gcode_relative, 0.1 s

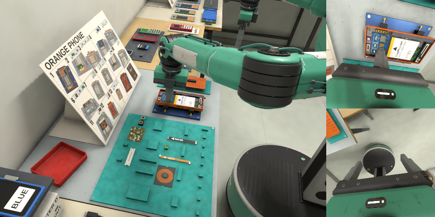R 438 -105 959, 0 0 -100, 0 -100 0, 110. L 622 279 843, 1 0 -100, -99 -15 -1, 0. Base. Camera 423 982 1406, 23 -73 -64, -94 -34 6

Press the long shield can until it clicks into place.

G4 P0
